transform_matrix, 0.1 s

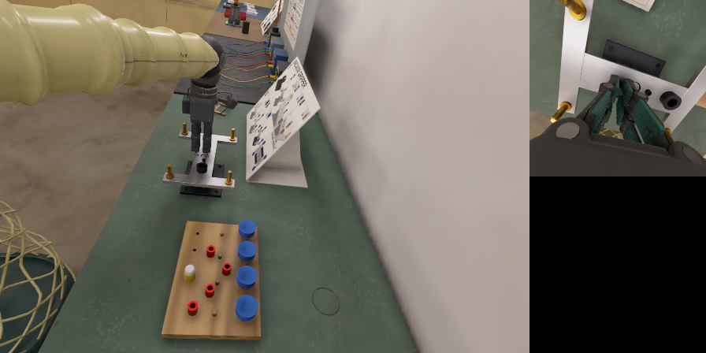R 751 66 955, -1 -1 -100, -6 -100 1, 8. Camera 762 -584 1390, 21 75 -62, 98 -13 17
matrix: 0.998 -0.057 -0.012 0.751 -0.058 -0.998 -0.008 0.066 -0.012 0.008 -1.000 0.955; gripper: 0.008

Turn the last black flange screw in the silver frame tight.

matrix: 0.998 -0.062 -0.011 0.751 -0.062 -0.998 -0.006 0.066 -0.011 0.007 -1.000 0.955; gripper: 0.000
